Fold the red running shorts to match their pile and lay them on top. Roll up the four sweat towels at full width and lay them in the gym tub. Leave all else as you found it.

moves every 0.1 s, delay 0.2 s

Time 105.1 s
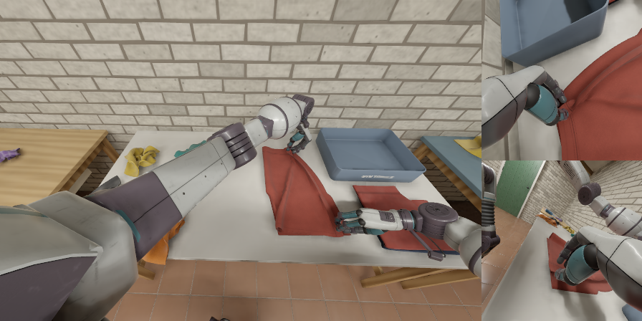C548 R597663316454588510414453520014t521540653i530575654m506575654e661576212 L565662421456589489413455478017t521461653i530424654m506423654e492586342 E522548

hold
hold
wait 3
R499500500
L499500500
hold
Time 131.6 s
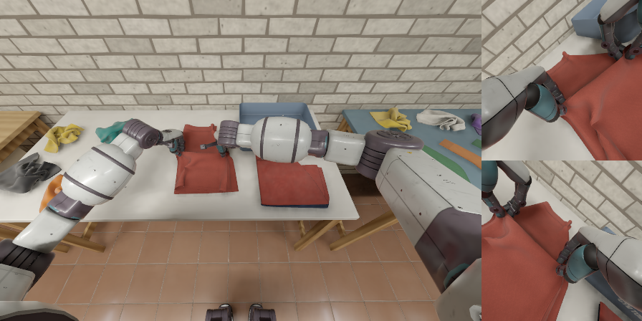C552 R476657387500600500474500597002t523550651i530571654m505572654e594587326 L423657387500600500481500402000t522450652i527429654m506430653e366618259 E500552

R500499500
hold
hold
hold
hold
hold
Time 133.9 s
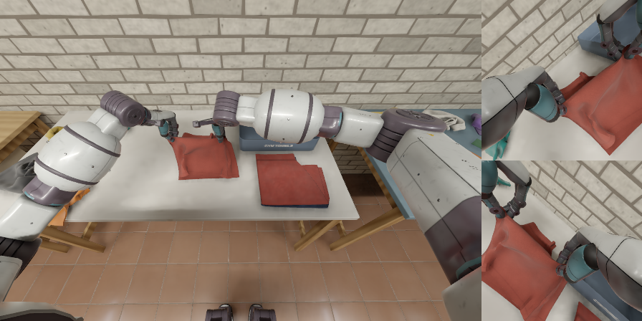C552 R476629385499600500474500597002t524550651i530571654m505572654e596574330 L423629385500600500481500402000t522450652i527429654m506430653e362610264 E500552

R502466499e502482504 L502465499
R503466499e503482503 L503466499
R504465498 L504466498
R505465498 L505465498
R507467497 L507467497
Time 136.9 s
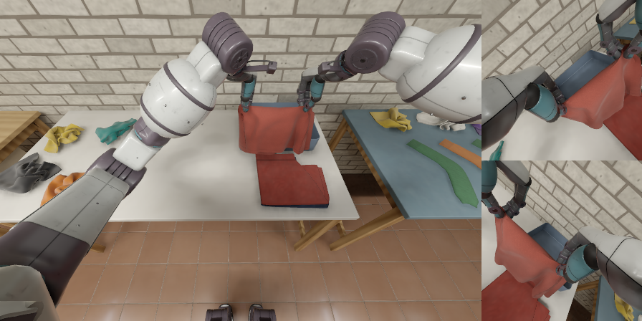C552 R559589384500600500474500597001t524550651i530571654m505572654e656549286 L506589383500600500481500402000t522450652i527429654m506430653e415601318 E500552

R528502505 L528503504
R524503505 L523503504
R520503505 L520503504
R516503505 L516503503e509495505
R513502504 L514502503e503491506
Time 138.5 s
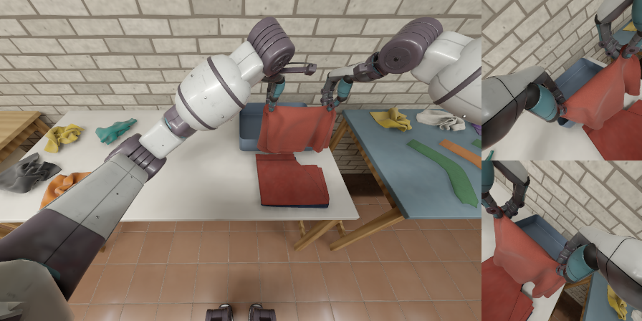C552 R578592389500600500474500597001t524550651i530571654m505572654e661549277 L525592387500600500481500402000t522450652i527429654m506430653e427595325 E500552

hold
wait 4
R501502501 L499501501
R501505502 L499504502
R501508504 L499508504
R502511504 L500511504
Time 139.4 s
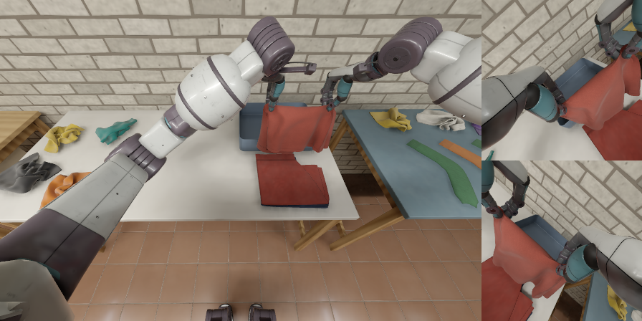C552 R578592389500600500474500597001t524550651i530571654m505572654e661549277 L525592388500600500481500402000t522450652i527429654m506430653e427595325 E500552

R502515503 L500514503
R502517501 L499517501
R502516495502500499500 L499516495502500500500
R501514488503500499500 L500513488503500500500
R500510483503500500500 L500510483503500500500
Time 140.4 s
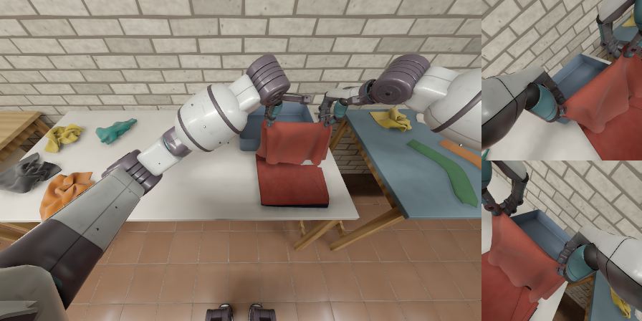C552 R579605382500600505474495596001t524550651i530571654m505572654e664551270 L525605380500600505481505402000t522450652i527429654m506430653e423604318 E500552

R500513484504499500500 L499513485503500501500
R500514485504499500500 L500513485503500500500
R501514485503500500500 L500514485503500500500
R500514485503500501500 L500515485503500500500
R500514486503500500500 L499515486504500500500
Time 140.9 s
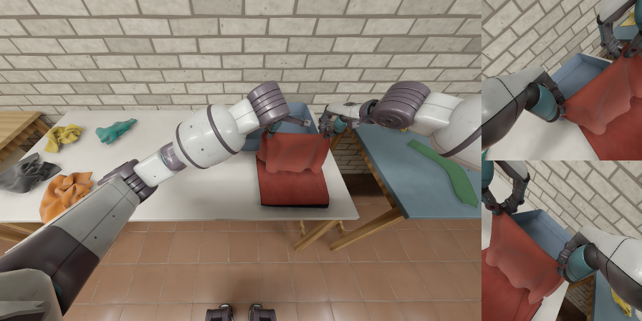C552 R579613374500599512473488596001t524550651i530571654m505572654e667551261 L525612372500599512481511402000t522450652i527429654m506430653e419609314 E500552

R500515486504500500500 L499515486504500500500
R500515485504500500500 L500514486504500500500
R500514485503500500500 L500514485503500500500
R500514485503500500500 L500514485503500500500e493507491
R501514485504500500500 L500514485504500500500e492506491
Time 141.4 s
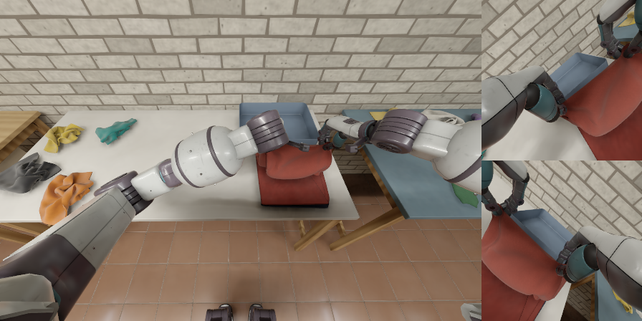C552 R579620366500598519474482595001t524550651i530571654m505572654e670552253 L525620365500598519481518404000t522450652i527429654m506430653e416615307 E500552

R500514485504500500500 L499514485504500500500
R500514484504500500500 L500514484504500500500
R500514484504500500500 L500514484504500500500
R500514484504500500500 L500514485503500501500
R500514485504500500500 L500514485503500501500
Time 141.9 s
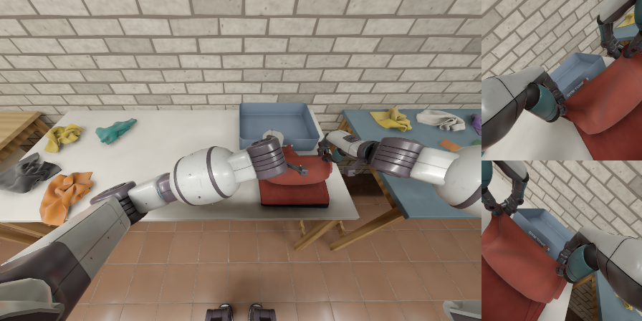C552 R580628358500597526474475593001t524550651i530571654m505572654e671552247 L525628357500597526481525405000t522449652i527429654m506430653e412620302 E500552

R501514485504500500500 L500514485504500500500
R500514485503500500500 L499514484504500500500e493507490
R499513484503500500500 L499513484504500500500e494506491
R500513485504500500500 L500514484504500500500e495508489
R501514484504500500500 L500514485504500500500e496508488
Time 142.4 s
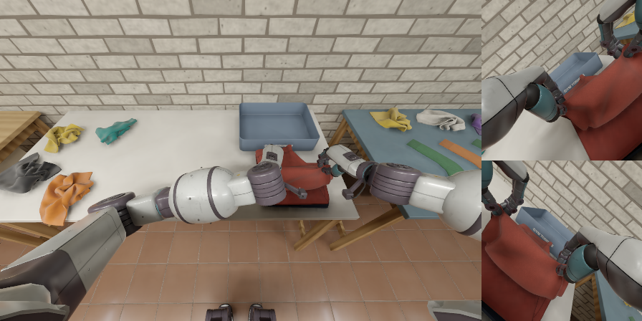C552 R580636349500594533474468591001t524550651i530571654m505572654e672551241 L525636348499594533481533407000t522449651i527429654m506430653e410625295 E500552

R501514484504500500500 L500514485504500500500e496508489
R500514485504500500500 L500514485504500500500e496508488
R500515485504500500500 L500514485504500500500e497508488
R500513485504500500500 L500513485504500500500e497507489
R500513486504500500500 L500513485503500500500e497507490
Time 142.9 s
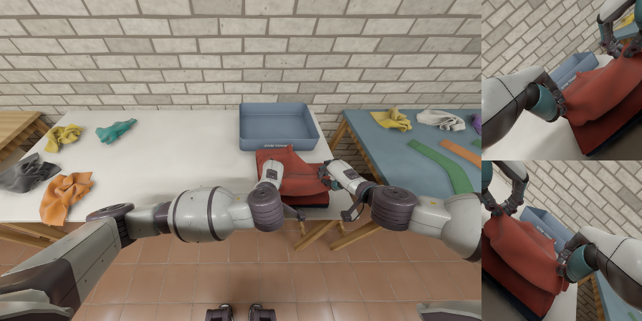C552 R580643342500592540474461588001t524550651i530571654m505572654e673551238 L525643341499592540481539410000t522449651i527429654m506430653e408629290 E500552

R500511488503500500500 L500511488503500500500e498506491
R500509490502500500500 L500509490503500500500e498504492
R500507492502500500500 L500507492502500500500
R500506494502500500500 L500505494502500500500
R500505496 L499504496
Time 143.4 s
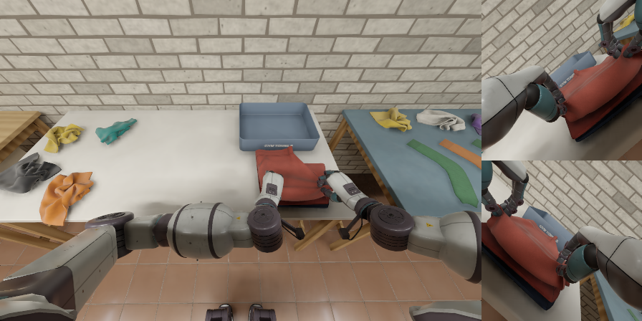C552 R580648336499589546474456586001t524550651i530571654m505572654e673552237 L525649335499589546481544413000t522449651i527429654m506430653e407632284 E500552

L500503498
R501501499 L500501499
hold
R500500500
hold
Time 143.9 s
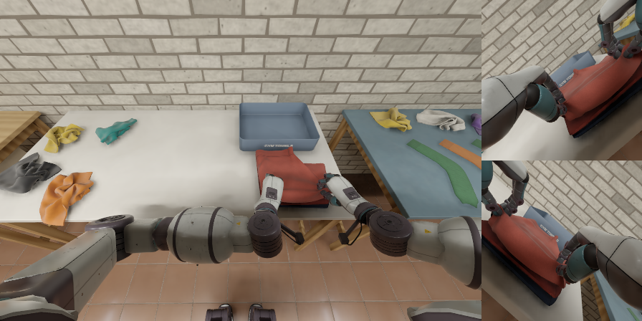C552 R580650334499588547474455585001t524550651i530571654m505572654e673553236 L525650333499588547481546413000t522449651i527429654m506430653e406633282 E500552

hold
hold
L500501500
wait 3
R500503498502500500500 L500502498502500500500
R500506495503500500500 L500504496503500500500
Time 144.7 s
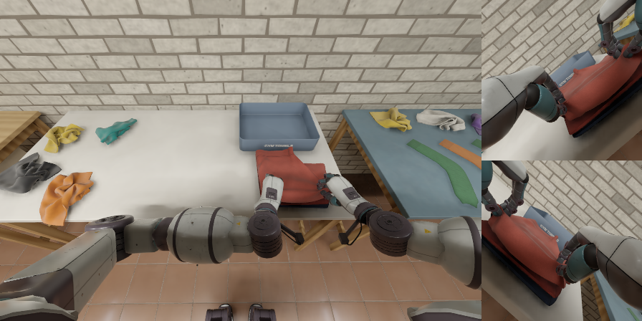C552 R580650334499588547474455585001t524550651i530571654m505572654e673553237 L525650333499588547481546413000t522449651i527429654m506430653e406633282 E500552

R500508493503500500500 L500506495503500500500
R500507494503500500500 L500505495504500500500
R500508494504500500500 L500506495504500500500
R500508494504500500500 L500506495503500500500
R500507495 L500505496503499500500
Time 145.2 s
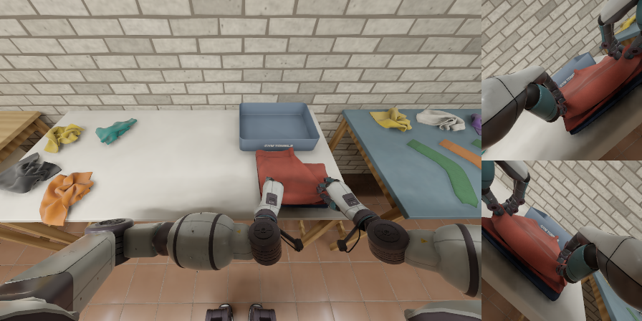C552 R580653332499586551474450583001t524550651i530571654m505572654e672555237 L526652331499586552480550416000t522449651i527429654m506430653e406635280 E500552

R500505497502500500500 L500503497e499500499
L500502498501500500500e499499501
R499501500 Le498499501
hold
hold
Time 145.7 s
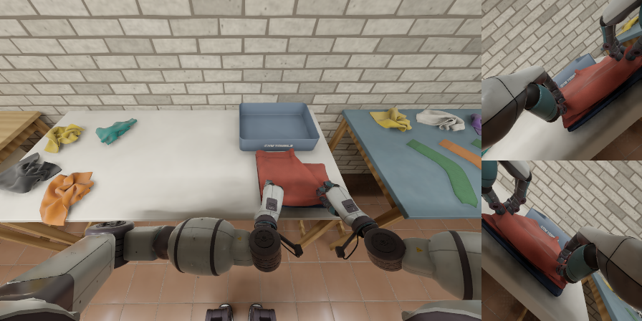C552 R580656330499584555474447580001t524550651i530571654m505572654e672557237 L526654330499584555481554418000t522449651i527429654m506430653e406635279 E500552

hold
hold
hold
R501501500
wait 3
R500500500
R500499500t501523490i499482493m501492496 L500500499t503480492i502517494m500506498
Rt500516494i499487495m501494497 L500499499t501495498i502507498m500501500
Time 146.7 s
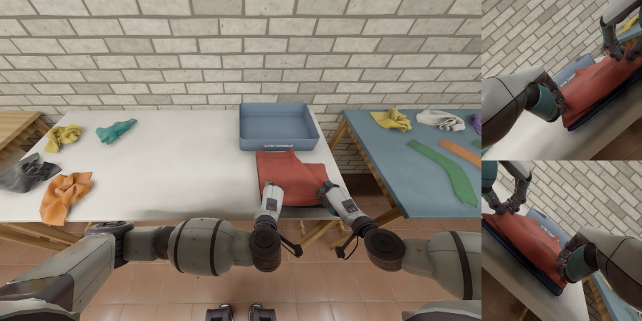C552 R580656330499584555474447581001t524550651i530571654m505572654e672557237 L526654330499584555481554418000t522449651i527429654m506430653e406635279 E500552

R500499499t499502499i499496498m501498499 L500499499t500506501i502500500m500498501
R499498499t498491502i499504501m500503501 L500499499t499511502i501495500m500494501
R499498499i500503501m500502501 L500499499t498507502i501498500m500497501
R500499499t498488502i500507501m500505501 L500499499t499508501i501494500m500496500
R500499499t499495501i500502500m500501500 L500499499t500502500i500498500m500499500
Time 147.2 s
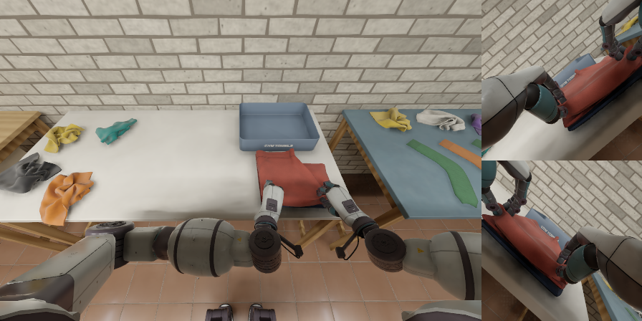C552 R580655330499584555474447581007t523546652i530573654m506574654e672557237 L526654329499584555481554418010t522457653i530427655m506426654e406635279 E500552

R500499499t500495500i500504500m500504500 L500498499t500504500i500496500m500496500
R500498499t500501500i500501500m500501500 L500498499t500500499i499500500m500499500
Rt500497500i500504500m500504500 L500499499t500503500i500497500m500496500
R500499499t500494500i500506500m500506500 L500499499t500506500i500494500m500494500
Li500493500m500493500
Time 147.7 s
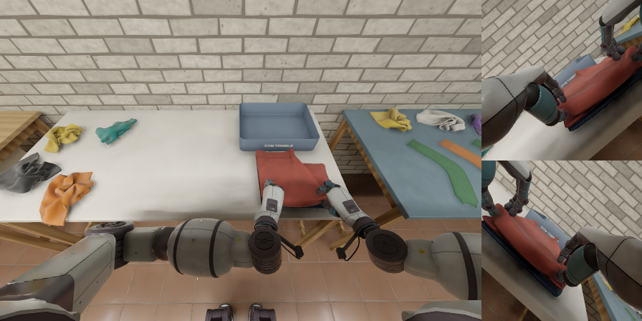C552 R580654329499584555474447581020t521538654i530578655m506578655e672556236 L526653328499584555481554418018t521462653i530423655m506423655e406636279 E500552

L500500500
hold
hold
R500496498499500500500m500501500 L500496498499500500500t500501500
R500491496497500500500i500501500 L500491495497500500500
R500486493496500500500t500497500i500503500m500503500 L501486492496500500500t500504500i500497500m500497500e504500504
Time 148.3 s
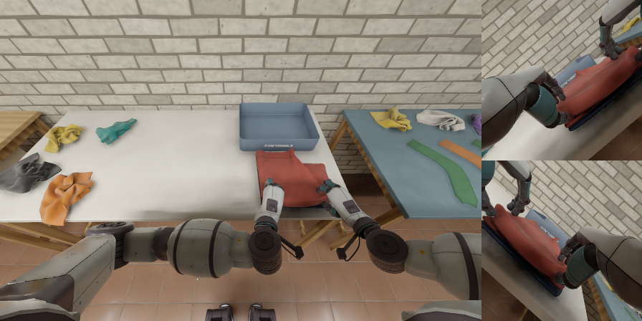C552 R580654329499584555474447581032t521532653i530584655m506584655e672556236 L526653328499584555481554418031t521467653i530416655m506416655e406636278 E500552

R500482492494500500500t500499500i500501500m500501500 L500482491495500500500t500501500i500499500m500499500e505499506
R500475495492500500500t500496500i500503500m500503500 L499476495493501500500t501504500i500496500m500496500e506497509
R498469499491499500500t500499500i500501500m500501500 L498471499490502500500t501501500i500499500m500499500e506495512
R496468503490498500500t500497500i500503500m500503500 L495471503490502501500t500503500i500497500m500498500e504492514
R496477504493498500500 L492473504491502501500m500499500e501491514
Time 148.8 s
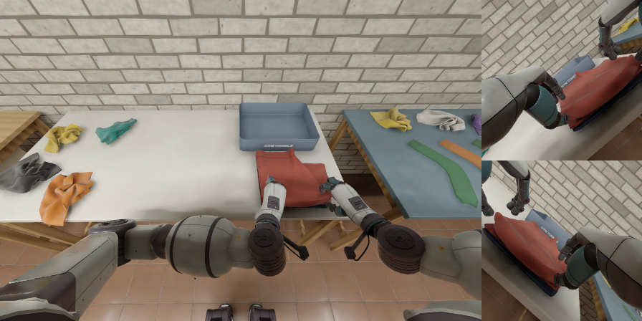C552 R580644325499589545474456586037t521529653i530587655m506587655e674545230 L526643324500589546480545413038t521471653i530413655m506413655e408634282 E500552

L494484503494502501500i500499500
L498495501
R500500500500500500500
hold
hold
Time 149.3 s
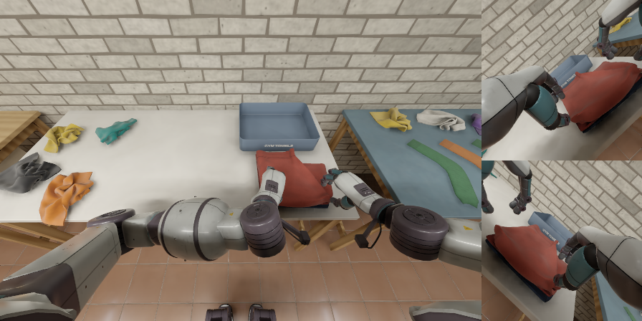C552 R579636326499593538472463589041t521527653i530589655m506589655e674541228 L523634325500593536477535409041t521473653i530411655m506411655e409632286 E500552

R500497504499500500500t500499500i500501500 L496497504499500499500t500501500i500499500m500499500
R499494509498499501500t500498500i500502500m500502500 L492495507498501499500t500502500i500498500m500498500
R498491515497498501500 L486492512497501499500
R497488520496498501500 L482490515497502500500
R497484525495498501500 L477486519496503499500e472481505
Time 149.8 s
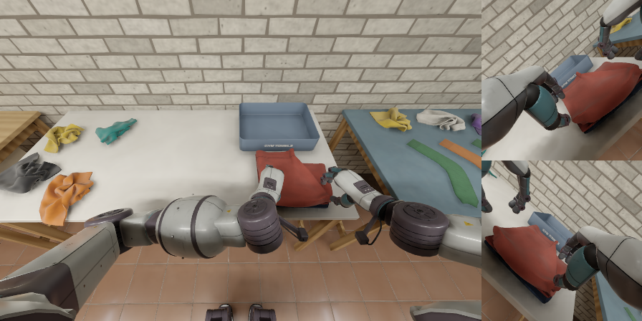C552 R578635328498593536472465589043t521527653i530590655m506590655e674541229 L522633326501594535477534409043t521474653i530410655m506410655e406631286 E500552

R496481528494497501500 L474484521495503499500e467477505
R495480529494497501500 L471483522494504498500e465475503
R495481527494497501500 L470484520494504498500e463475500
R494482523494497502500 L468485518494504499500e463474497
R495480520494497501500 L467484517495503499500e464473495
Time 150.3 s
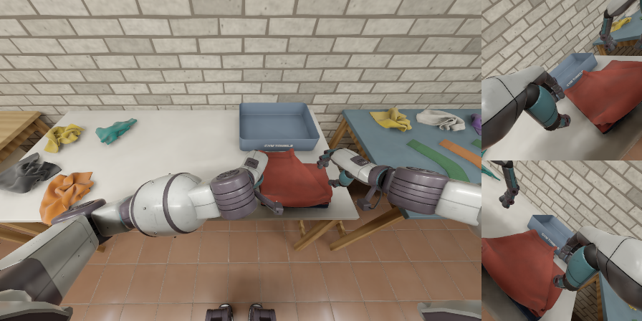C552 R576627340495596527468473591045t521525653i530591655m506591655e674544234 L509626336504596526473526408045t521475653i530409655m506409655e391621288 E500552

R494482517495497500500 L466485515496503500500e465473493
R493483516497498499500 L466486513497503501500e466474492
R493483515498498499500 L466485513497503501500e468473490
R493483514497497499500 L466486513497502501500e470473489
R493482515497497499500e496502519 L466486513497502501500e471472488
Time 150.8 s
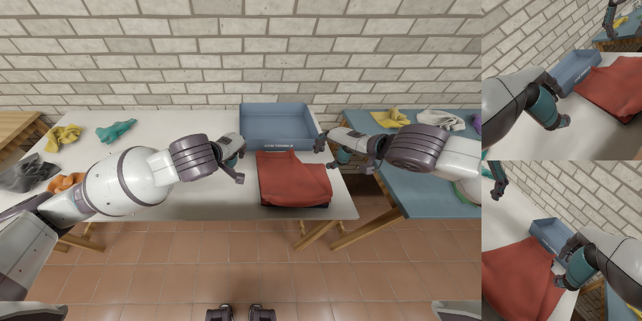C552 R572616351493598517462482591045t521525653i530591655m506591655e672549244 L490617344506598517466518408045t521475653i530409655m506409655e369603283 E500552

R494484514497498499500 L466487513497502501500
R494484514498498498500 L466486513497503501500
R493485513498498498500 L466487512497503501500
R493484512497498499500 L465487512497502501500
R494484511497497499500 L465488511497502501500
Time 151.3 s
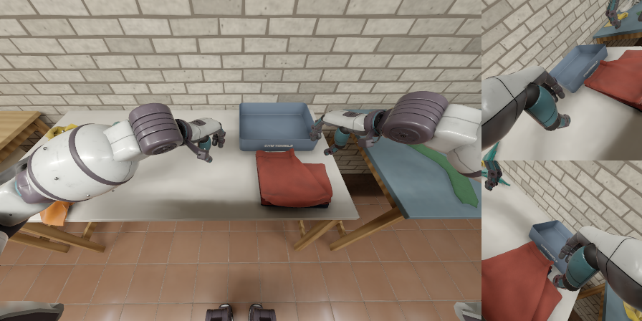C552 R569608358495599512458487590045t521525653i530591655m506591655e670551253 L473610350505599512462513408045t521475653i530409655m506409655e357592278 E500552

R494485510497497499500 L465488511497502501500
R494486510497498499500 L464488511497502501500
R494486509498498498500 L464488510497503501500
R493486509498498498500 L464489509498503502500e483475483
R494487507497498499500 L464490509498502502500
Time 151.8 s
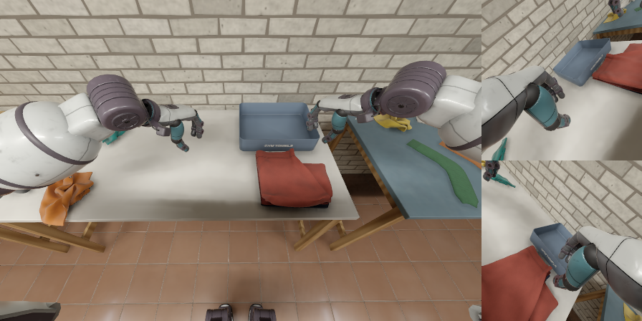C552 R565600363496600506454493588045t521525653i530591655m506591655e667552262 L454603355503600506458507410045t521475653i530409655m506409655e346579269 E500552

R494487506497497499500 L465490508497502501500
R496489505498498499500 L468491506497502501500
R496491504498498499500 L474492505498501501500
R497494502 L481495504499501501500
R498496501499499499500 L486497503499501500500
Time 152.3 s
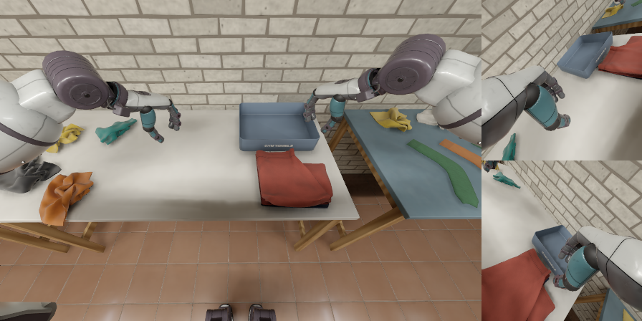C552 R562592367499600501449498586045t521525653i530591655m506591655e663553271 L433597358501600501453501412045t521475653i530409655m506409655e338567258 E500552

R499498500 L493498501
L498499500
hold
L500500500
hold
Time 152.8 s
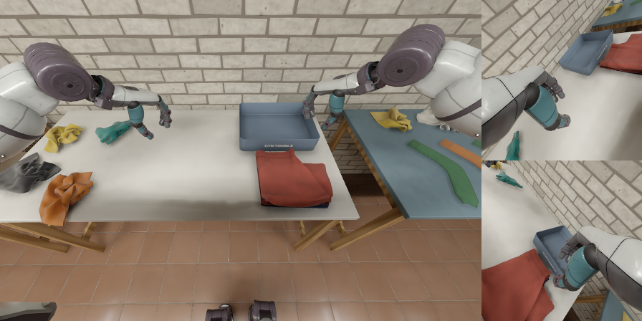C552 R561590367500600500448500585045t521525653i530591655m506591655e663553273 L428596359501600500452500412045t521475653i530409655m506409655e337565257 E500552

B500501500
B500503500
B500506500
B500508500
B500511500
B500513500
B500515500
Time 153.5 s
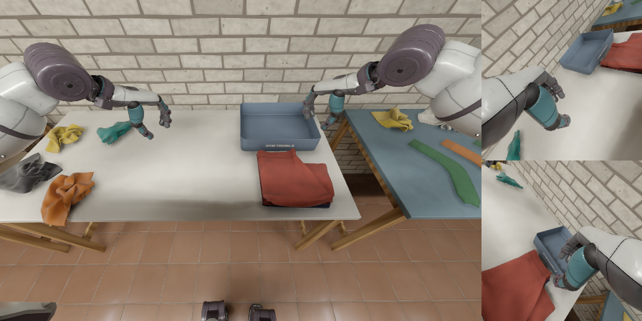C552 R561590367500600500448500585045t521525653i530591655m506591655e662553273 L428595359501600500452500412045t521475653i530409655m506409655e337565257 E500552

B500517500
B500519500
B500521499
B499523499
B499524500
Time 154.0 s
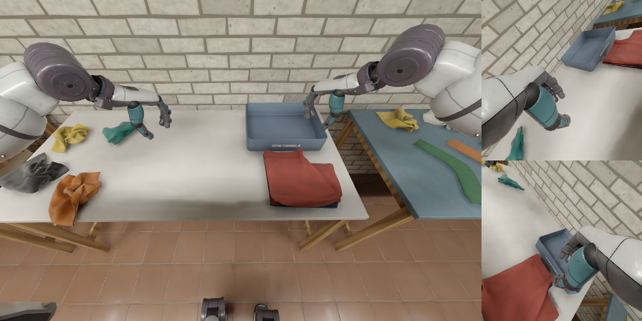C552 R561590367500600500448500585045t521525653i530591655m506591655e662553273 L428595359501600500452500412045t521475653i530409655m506409655e337565256 E500552

B500526500
R500499500 B500528500
B500530500
B500532500
B500533499
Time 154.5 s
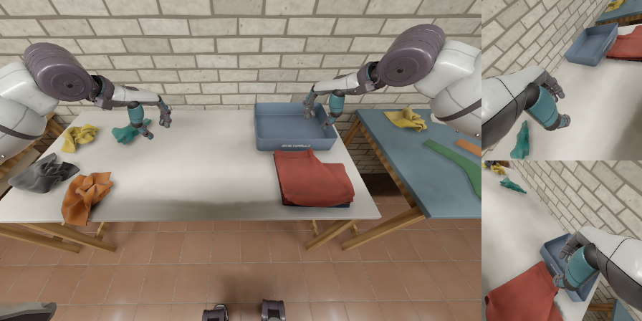C552 R561590367500600500448500585045t521525653i530591655m506591655e662553273 L428595359501600500452500412045t521475653i530409655m506409655e337565257 E500552

B499534499
B499536500
B500537500
B500538500
B500538500
